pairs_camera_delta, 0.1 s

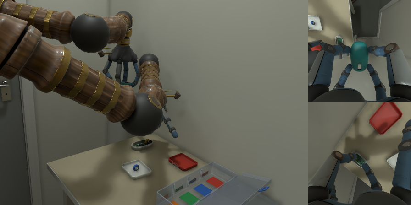R -4 103 1121, 6 91 41, -79 29 -53, 30, tips 0 -25 179, 146 0 158, 0 25 179, -146 0 157. L -150 -89 1193, -6 95 32, -99 -10 10, 73, tips 0 47 179, 47 -1 178, 1 -46 178, -45 1 178. Camera 1366, 7 -95 -31

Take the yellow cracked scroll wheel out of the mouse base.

R: position x=-22 y=+4 z=+32 rotation rx=+0.5 ry=+0.1 rz=-0.3 grip=+1 thumb thumb_x=+0 thumb_y=+0 thumb_z=+0 index index_x=+0 index_y=+0 index_z=+0 middle middle_x=+0 middle_y=+0 middle_z=+0 ring ring_x=+0 ring_y=+0 ring_z=+0 | L: position x=-7 y=-12 z=+4 rotation rx=+0.0 ry=-0.2 rz=+0.3 grip=-15 thumb thumb_x=+0 thumb_y=-11 thumb_z=-4 index index_x=-18 index_y=+4 index_z=-6 middle middle_x=-3 middle_y=+16 middle_z=-5 ring ring_x=+16 ring_y=-4 ring_z=-5
